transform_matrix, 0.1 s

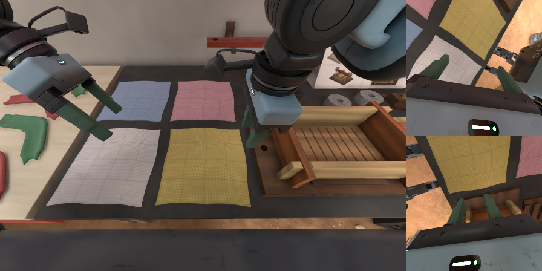R 405 -100 164, 1 0 -100, 100 0 1, 44. L 423 193 189, -16 -49 -86, -88 -32 35, 110. Base. Head 0 55. Camera 228 0 405, 57 0 -82, 0 -100 0
right matrix: 0.000 1.000 0.011 0.405 1.000 0.000 -0.003 -0.100 -0.003 0.011 -1.000 0.164; gripper: 0.044
left matrix: 0.440 -0.883 -0.165 0.423 -0.815 -0.315 -0.487 0.193 0.378 0.349 -0.858 0.189; gripper: 0.110
base: 0.000 0.000 0.000
head: -0.001 0.959

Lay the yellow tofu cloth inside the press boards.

right matrix: 0.000 1.000 0.010 0.405 1.000 0.000 -0.003 -0.100 -0.003 0.010 -1.000 0.164
left matrix: 0.317 -0.932 -0.173 0.418 -0.889 -0.229 -0.397 0.169 0.331 0.280 -0.901 0.191
